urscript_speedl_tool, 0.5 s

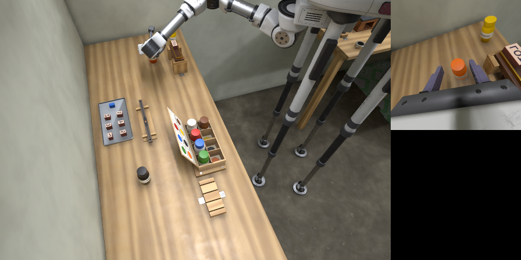R -235 850 1098, -17 59 79, 98 1 20, 62. Base. Camera 1755, 0 82 57, 100 0 0

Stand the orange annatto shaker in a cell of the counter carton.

speedl(in_tool([-0.016, 0.005, 0.055, -0.01, 0.00, 0.01]), a=5)
rq_move(205)
set_base([0.000, 0.000, 0.000])
